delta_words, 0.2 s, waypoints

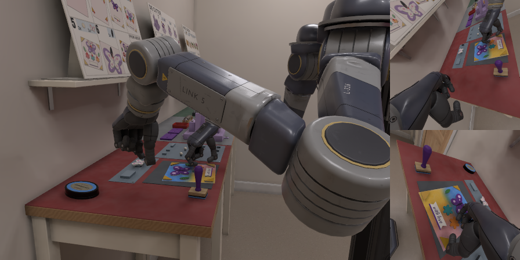R 29 313 885, 8 100 4, -89 9 -44, 21, tips 17 22 106, 17 72 108, 7 44 68, -10 40 61, -22 39 55. L -104 196 559, 0 100 0, 49 0 -87, 12, tips 18 -28 107, 17 -67 108, 6 -43 74, -10 -40 66, -22 -39 59. Base. Camera 1144, 0 22 98, 100 -1 0

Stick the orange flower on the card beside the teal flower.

R right 8 down 3 away 4 tipaway 1 tipright 2 close 1t500500500i500500499m500500505r500500501l500500502 L right 0 open 1t500500500i500500500m500500500r500500500l500500500 B500500500
